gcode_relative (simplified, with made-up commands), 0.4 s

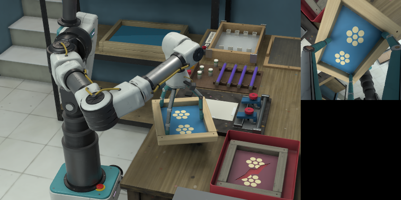R 485 -213 108, 3 1 -100, -96 -29 -4, 175, tips 0 -79 201, 98 55 192, -97 55 193. Camera 726 -1680 1096, -20 83 -52, 98 21 -3

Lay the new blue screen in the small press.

G91 G1 X6.2 Y60.4 Z-1.0 A-0.1 B0.4 C19.9 S174.9
